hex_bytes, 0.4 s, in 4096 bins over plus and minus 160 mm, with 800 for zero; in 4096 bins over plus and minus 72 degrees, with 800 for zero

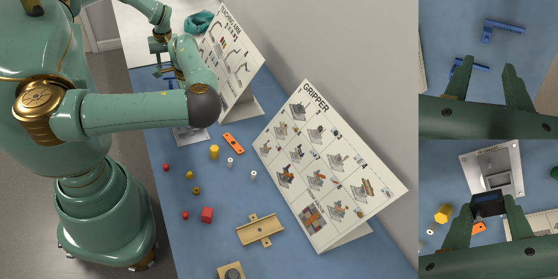R -73 693 729, -1 100 -1, -28 1 96, 39. L -170 723 986, -1 100 1, -97 0 -22, 38. Base. Camera 847, 0 77 64, 100 0 0

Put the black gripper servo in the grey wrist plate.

7F98627FB7FD8007E7BC08047FB7FC800800800A81800800800
